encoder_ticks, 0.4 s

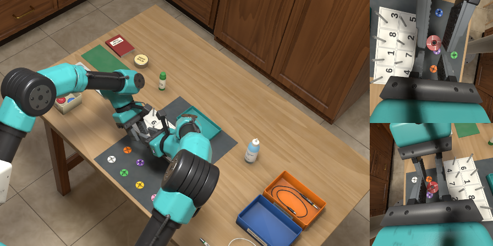R joints -10 44 93 65 38 61, 650 10 136, 24 83 -50, 96 -28 0, 27. L joints -11 49 81 24 59 72, 660 50 107, -18 -62 -76, -96 28 0, 31. Camera -246 -461 1549, 57 22 -79, 47 -88 10
1933,2550,3108,2791,2482,2744,27,1926,2609,2966,2320,2722,2872,31

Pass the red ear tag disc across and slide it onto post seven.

1933,2550,3108,2791,2482,2743,25,1910,2610,2969,2325,2714,2882,31
